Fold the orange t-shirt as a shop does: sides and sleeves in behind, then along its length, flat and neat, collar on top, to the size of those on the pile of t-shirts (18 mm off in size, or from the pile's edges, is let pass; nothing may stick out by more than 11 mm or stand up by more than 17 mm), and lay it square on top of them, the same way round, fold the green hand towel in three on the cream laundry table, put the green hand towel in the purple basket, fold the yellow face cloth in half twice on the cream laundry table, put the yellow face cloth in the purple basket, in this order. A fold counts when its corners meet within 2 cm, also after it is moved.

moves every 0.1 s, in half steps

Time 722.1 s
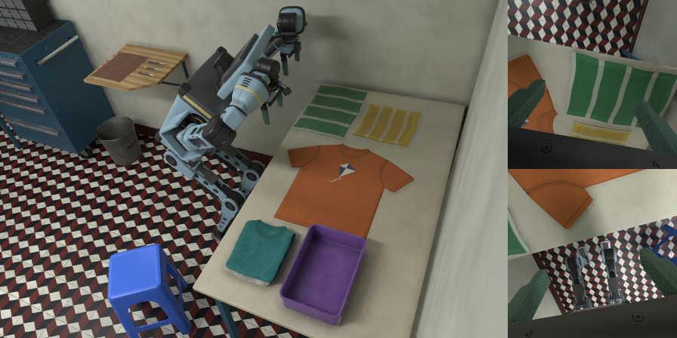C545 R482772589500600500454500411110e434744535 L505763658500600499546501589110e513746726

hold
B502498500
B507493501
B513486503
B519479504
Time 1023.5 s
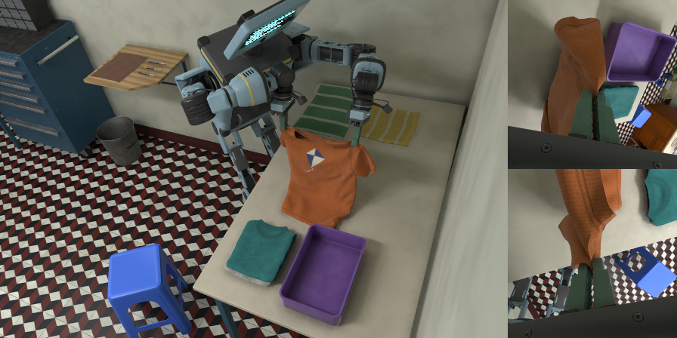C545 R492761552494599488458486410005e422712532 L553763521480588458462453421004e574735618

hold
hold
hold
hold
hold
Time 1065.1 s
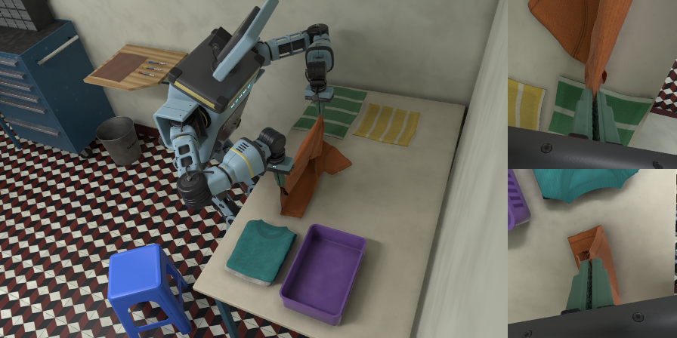C545 R485796513504600498410504543003e419745470 L533796611504600498410505543004e538747688

R534528482503500506500 L532530483503500506500
R532534483503500506500 L530532483503500508500
R532530483503500506500 L531528481503500506500
R530528483503500506500 L530530483503500506500
R528530485503500508500 L530530483503500506500
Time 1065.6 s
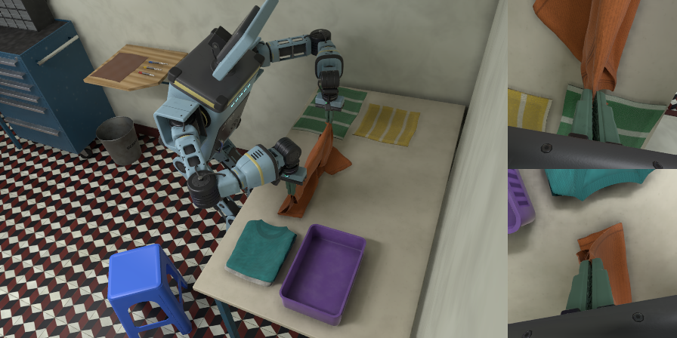C545 R494804508498600501410498543003e426748472 L541804606498600501410498543004e539751682

R528530485503500508500 L530530485503500506500
R530530485503500506500 L528530483501500508500
R530530485503500506500 L528530483501500508500
R528530485503500506500 L528530483503500506500
R528532485503500506500 L528532485503500506500
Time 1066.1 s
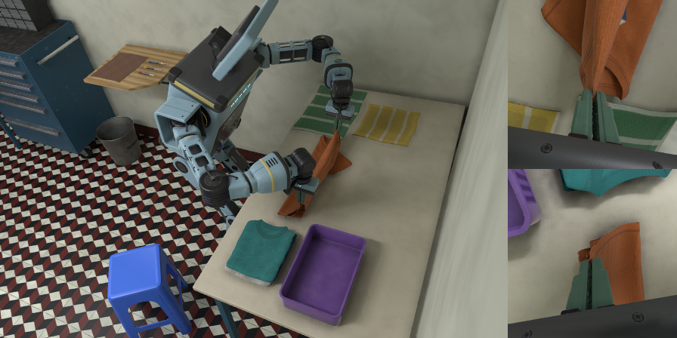C545 R502812504492600504410491543003e434752476 L549813602492600504410491543004e540755675

R528532483503500506500 L528532483503500506500
R528530485503500506500 L528530483503500506500
R528530485503500508500 L528530483503500508500
R530530485503500508500 L528530485503500508500
R530530485503500506500 L528530485503500506500
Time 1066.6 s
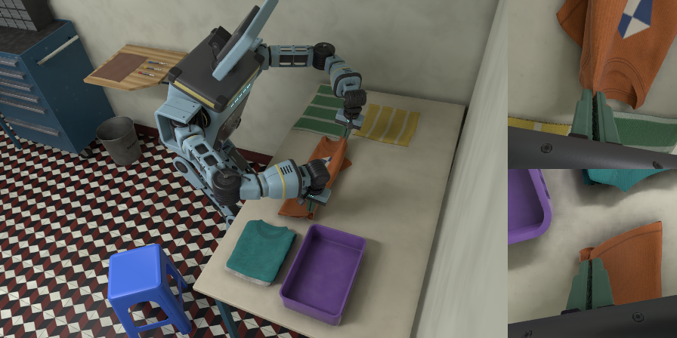C545 R510821500485599508411483542003e443757481 L557821598485599507411483542004e540759666

R530530487503500506500 L528530485503500506500
R530530485503500508500 L528532483503500508500
R530530485503500508500 L528532483503500508500
R528530485501500506500 L528530485503500506500
R524530488501500506500 L524528486503500506500
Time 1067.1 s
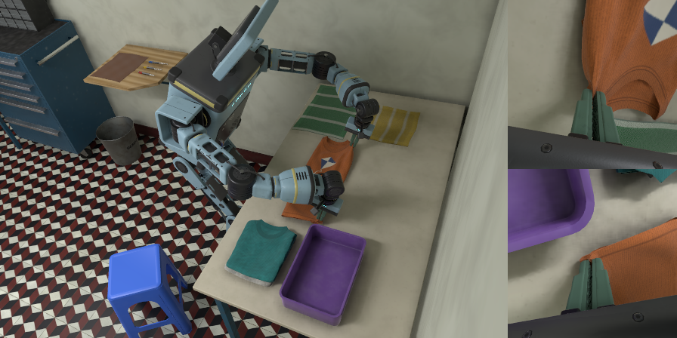C545 R518830496478597510412476542003e454761490 L565830594478597510412476542004e539763654

R522526488503500504500 L520526489503500506500
R519520491503500504500 L517522491
R511514494 L511514494500500502500
R506508497 L506508497
L502502498
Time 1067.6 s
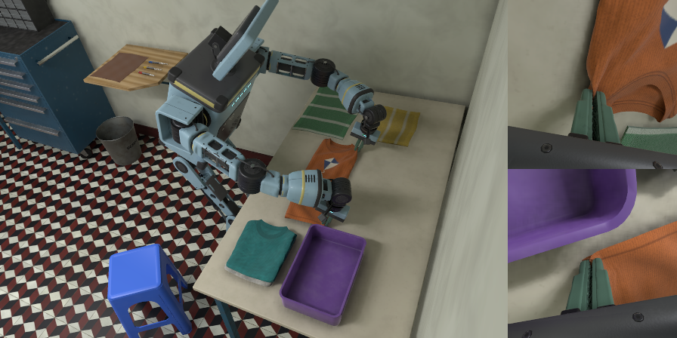C545 R522835494475596512413472541003e461764498 L569835592475596512413472541004e537766646

hold
hold
hold
R500500500
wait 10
R500504500 L500504500
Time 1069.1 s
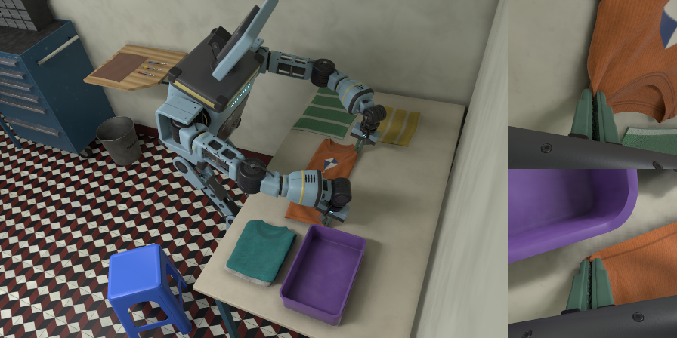C545 R522835494475596512413473541003e461764498 L569835592475596512413472541004e537766645

R500508502 L500508498
R502508502 L500508498
R504504499500500500509 L502506498500500500508
R504502497 L504502499
R504502497500500500518 L506500497500500500518
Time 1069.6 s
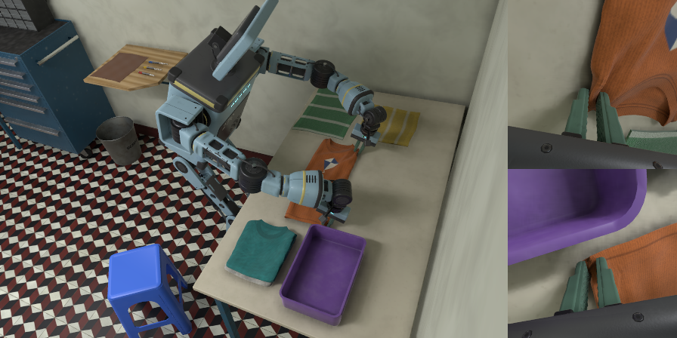C545 R523836494475596512413473541018e462765499 L569836592475596512413472541018e537767644

R506500497 L506498497
R506496497500500500504 L506498497500500500504
R508488497 L508490497
R508480497 L507480495500500498500
R510468496497500494500 L509466494497500492500
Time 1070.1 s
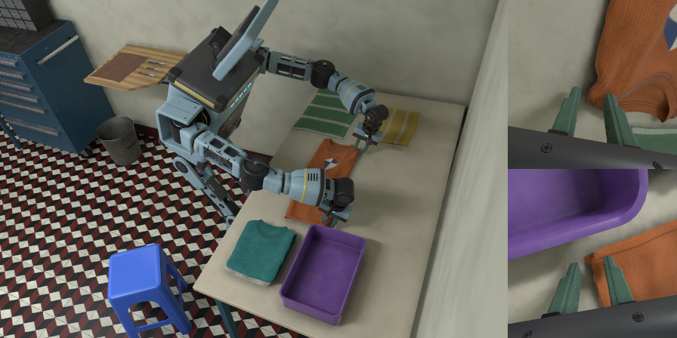C545 R525833493476596512413473542029e464764501 L571833590476596511413474542028e537765642

R507456495492500487505 L508456497494500487506
R504442497489500480500 L504442499491500479500
R498434500490500475507 L500434502490500477506
R492436503490500475500 L496436503488500476500
R490444504488500478500 L493446505488500478500
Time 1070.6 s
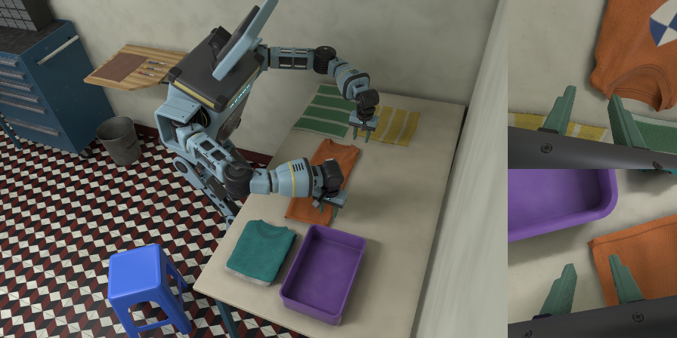C545 R525817493496600502410495543041e451755487 L571817590496600502410496543040e540757656

R495468505494500487500e469476475 L494468503492500487500e504476536
L498488500497500496500
R500502500500500500500
hold
hold
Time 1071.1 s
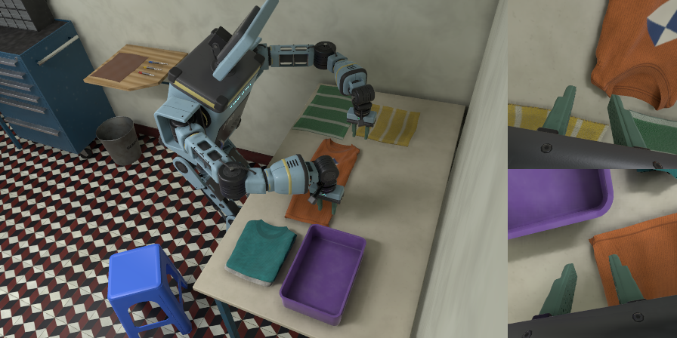C545 R524814493500600500410500543041e447752483 L571814590500600500410500543040e541754661

R500504502500500500496 L498506500500500500496
R501512504500500500489 L498514500500500500489
R499522506 L496522499
R497528507500500500491 L493526497500500500491
R497532509 L491532497
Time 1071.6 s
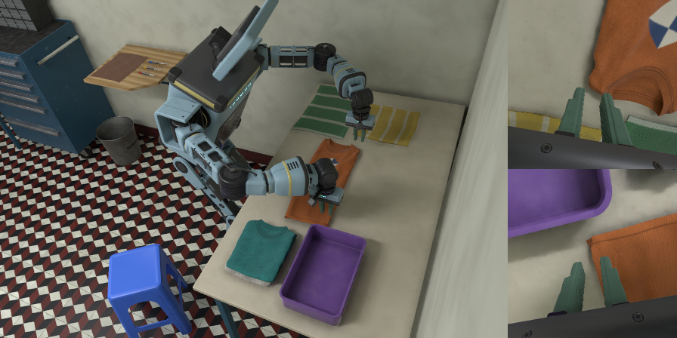C545 R524819495500600500410500543021e447754484 L570819590500600500410500543020e541756661

R497534507500500500491 L493534497500500500491
R499534506 L493534497
R499534504500500500495 L496534499500500500495
R499534504 L496536499
R498536502 L496536499
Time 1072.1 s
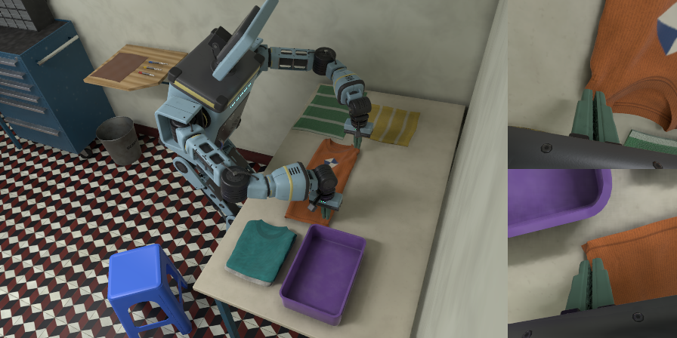C545 R523829496500600500410500543003e448758484 L568829590500600500410500543003e540760660

R500536500 L498536500
R502534500 L500534500
R500532500 L498532500
R500530500 L498528498
R500522500 L498520498
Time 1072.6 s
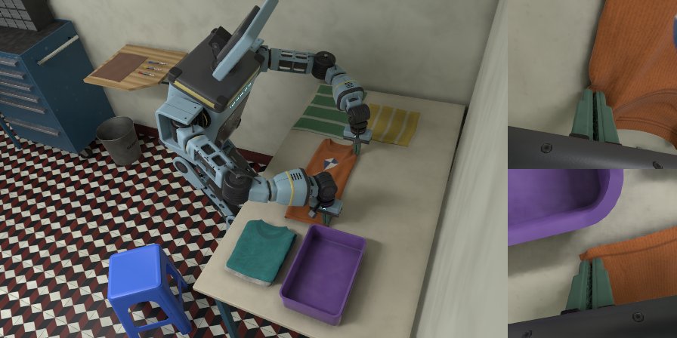C545 R523838496500600500410500543003e449763486 L568837589500600500410500543002e539765659

R500516500500500500497 L500516500
R500508500
R500504500500500500506
hold
hold
hold
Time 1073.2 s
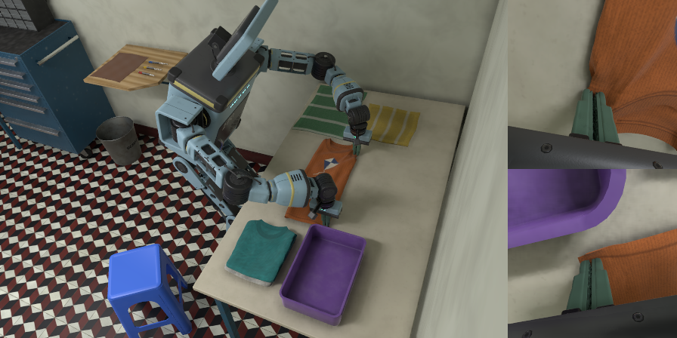C545 R523839496500600500410500543002e449764486 L568838589500600500410500543003e539766658

R500494500 L500498502
R500484500 L500488502
R500472500 L500476500
R500464500500500500506 L500464500500500500506
R500458500 L500456500
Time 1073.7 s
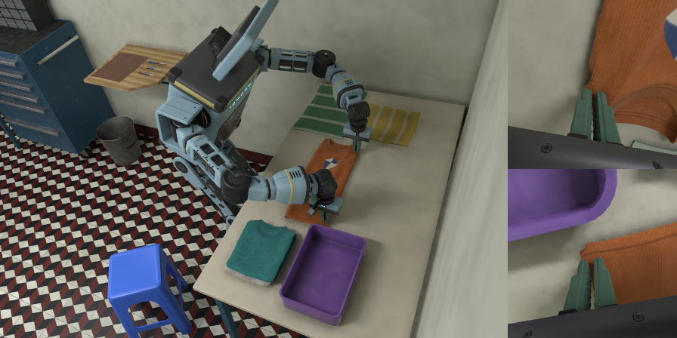C545 R523832496500600500410500543006e448761485 L568832590500600500410500543007e540763659

R498454500500500500506 L500454498500500500508
R495454505 L497454494
R493456507500500500505 L495456493500500500505
R491458510 L492458489
R491464510500500502503 L490464487
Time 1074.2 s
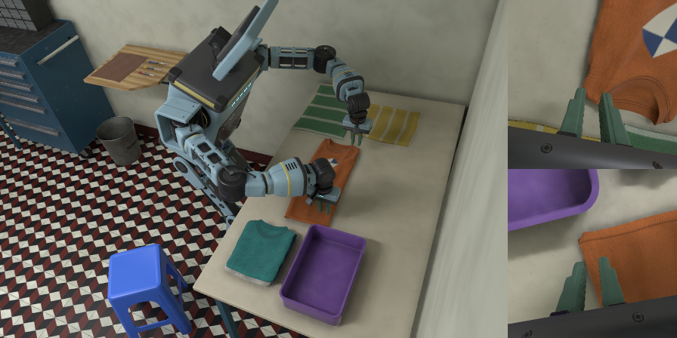C545 R522820498500600500410500543020e446756483 L566820587500600500410500543018e541758660

R491472510 L490472487
R493482507 L494482491
R496490503 L497490494
L500498498500500500503
L500500500
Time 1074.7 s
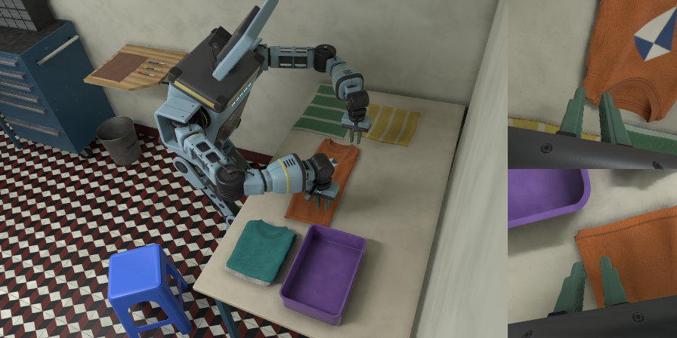C545 R521817499500600500410500543020e445754482 L565817586500600500410500543021e541756658

hold
hold
hold
R497500507500494498500 L500500502500494500500
R494500515500488498500 L501500506502488500500
R492500524500484498500 L499500508502484502500
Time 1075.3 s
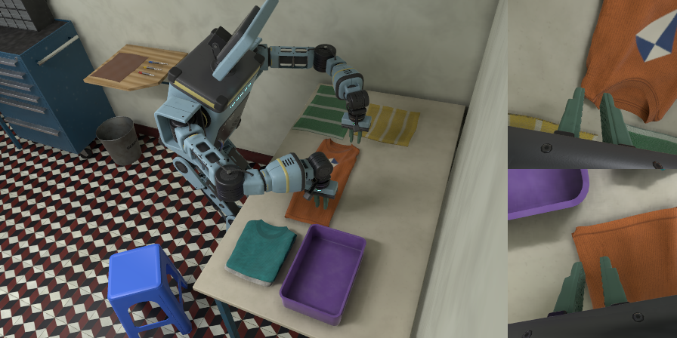C545 R520817501501600500407501538020e445754482 L565817587500600501407500538021e541756659

R490498528498478498503 L500498510502478502503
R489498532498474498500 L498498514502472502500
R488498538498472498503e502490500 L498498514502472502500
R488500540498470498500 L498498514503470504500
R490498540498470498500 L498498514503470504500
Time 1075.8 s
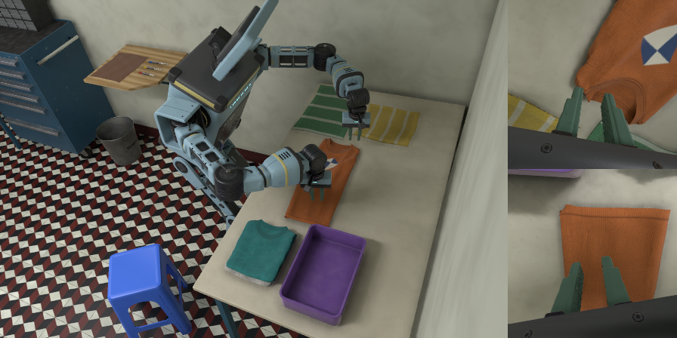C545 R517816511503600498401503513024e444752481 L565816590497600502401497512024e541756661

R490498540498470498500 L496500515502470502500
R491500542498470498503 L496500515502470502503
R493500544498470498500 L496498515505470503500
R495500545498470498500 L496498513505470503500e500492510
R495498543497470496500 L496500513502470502500
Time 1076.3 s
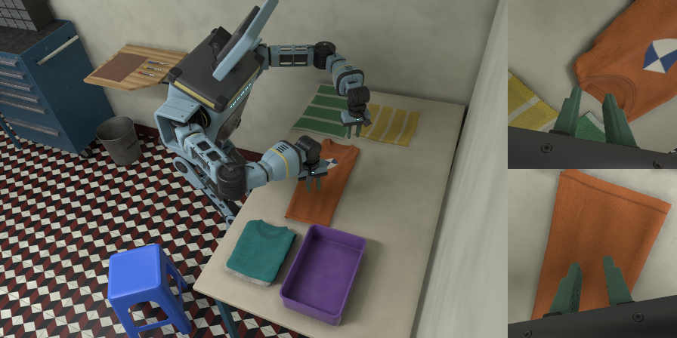C545 R515816523506600497401505484027e446752483 L564816594494600504402495484027e541755664

R495498543497470496503 L494498515502470502503
R495500545498470498500 L494500515503470504500
R495500545498470498500 L496500515503470504500
R497500545498470498500 L494500515502470502500
R498498547498470498500 L492498515502470502503
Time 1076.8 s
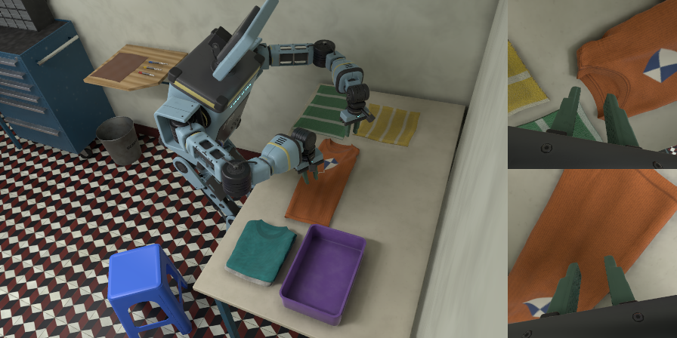C545 R513816535509600496410507456030e450752485 L562816598491600503410493456033e541755668

R500500549498470498500 L494500515503470504500
R500500547498470498504 L494500513505472503500
R500500547498470498500 L494500513504472501500
R502500546497470496500 L492500513502470502500
R502500548497470496500 L492500515502470502500
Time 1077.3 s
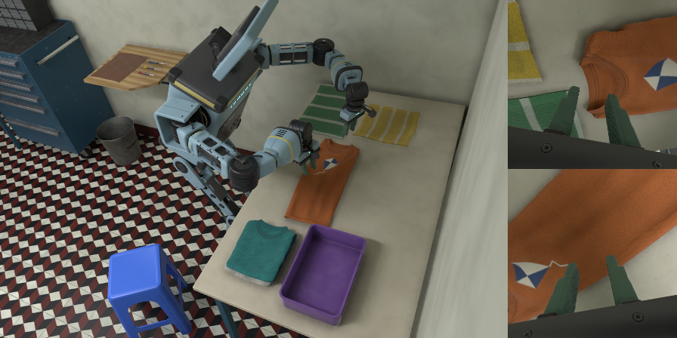C545 R513816548513599497427507432034e456752490 L560816602488599503427493432033e540756672

R502500548498470498500 L492500513503470504503
R504500548498470498500 L492500513503470504500
R504500548498470498503e527492528 L492500513502470502500
R504500550498470498500 L492500513502470502500
R506500552498472498500 L492500515503470504500
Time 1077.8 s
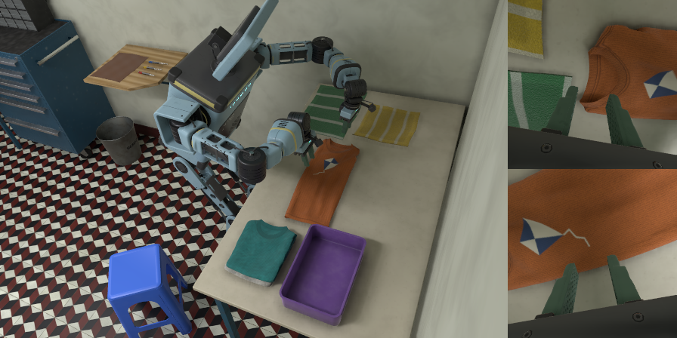C545 R514816562515599498449506414037e463751497 L558816606485599501449493414036e540756676

R506502552498472498500 L490502516505470503500
R507502554497470496500 L490500514504470501500
R509502553497470496500 L490500514502470502500
R509500555498470498500 L488500514503472504503
R509500557498470498500 L488502516503470504500
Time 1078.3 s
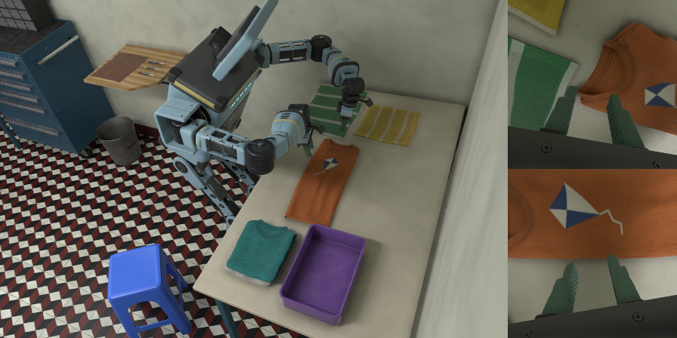C545 R516816577517598501476505403037e470751507 L555816610482598499476495403039e539757682

R511502557498470498500 L488502514502470502500
R513502557498470498500 L488502514502470502500e495494521
R511502557498470498503 L488502514503470504500
R511502557497470496500 L488500516503470504500
R514502559497470496500 L486502516502470502500
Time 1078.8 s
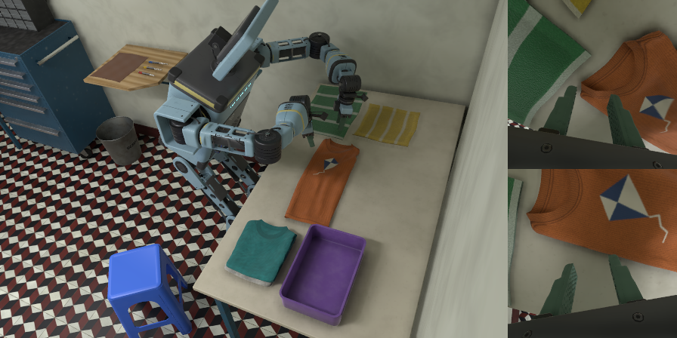C545 R519816593519598503504502400040e476752519 L552816614481598496505497400039e537756688

R514502561498470498500 L486502514502472502500
R514502561498470498500 L486502514503472504500
R515502554500472498500 L488502514503472504500
R514502548500476498500 L488502512502476502500
R510500539500482498500 L491500508502482502500
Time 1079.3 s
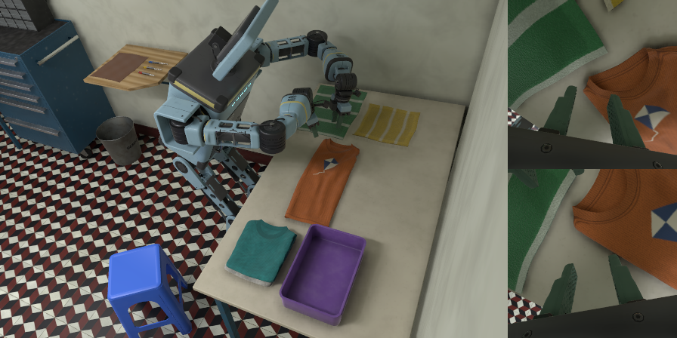C545 R523817608519598507530501404040e481752533 L548817617480598493529499404039e535757693

R507500529498486498500 L493500507502486502500
R504500513
hold
hold
hold
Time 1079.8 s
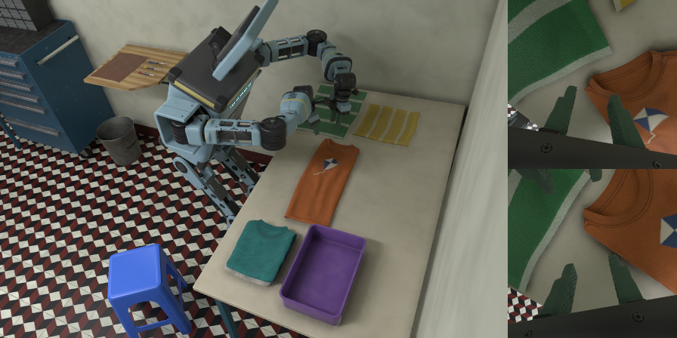C545 R523817610520598507534500406040e481752536 L547817618480598493534500406039e535757695

hold
B500501495
B500505484
B500509472
B501513461
B501516451
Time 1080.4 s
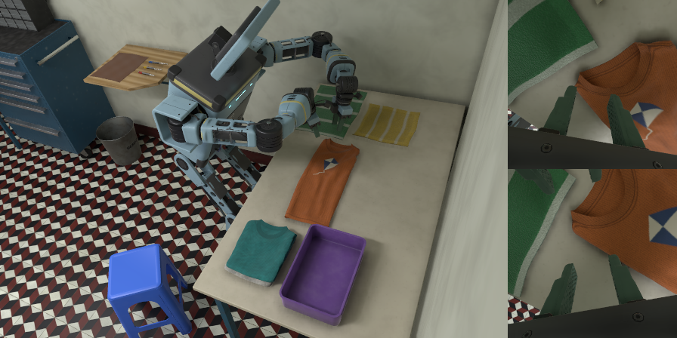C545 R524817605520598505526500404040e477752534 L549817611480598495526500404039e542757688

B501519442
B501521436
B501523430
B502524425
B502525423
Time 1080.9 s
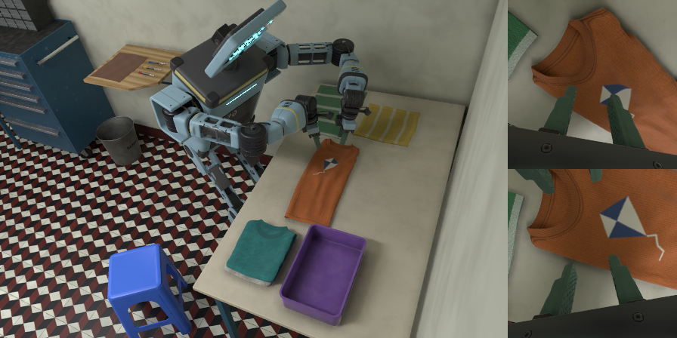C545 R525817588521598500501500400040e462752531 L550817587479598500501500400039e563757664

B502525422
B502525423
B502524426
B501522432
B501520438
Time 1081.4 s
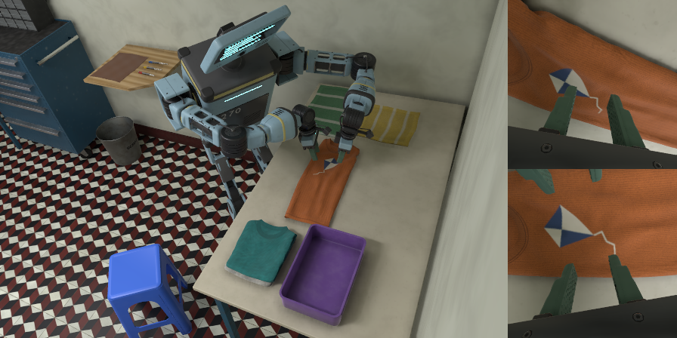C545 R521817568520598494473500404040e444752532 L545817561480598506473500404039e579757631

B501517446
R500500500 B501514456
B501511466
B500507477
B500504488
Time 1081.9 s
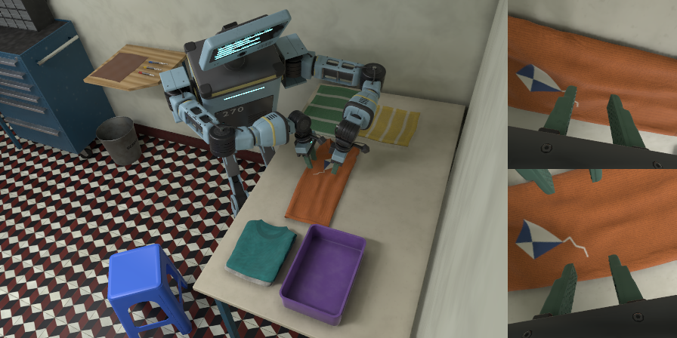C545 R517817558519598491458500409040e435752535 L539817547481598509458500409039e583757611

hold
hold
hold
hold
R500506500 L498506500
R502512498 L496512501
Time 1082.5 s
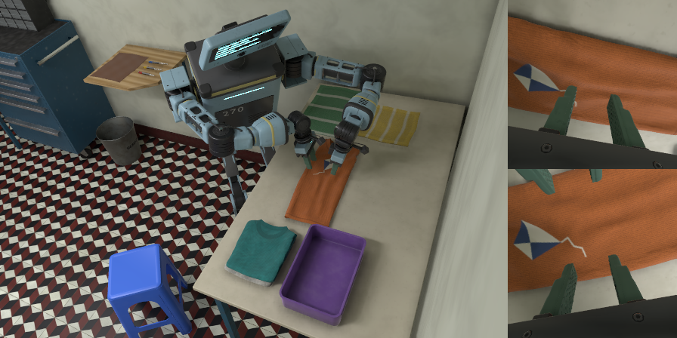C545 R516817558519598491458500409040e434753535 L539817547481598509458500409039e583757610

R503518495 L494518499
R503522495 L492524499
R501528496 L490528500500500498500
R503530495502500502500 L490530502
R503530495 L492532501
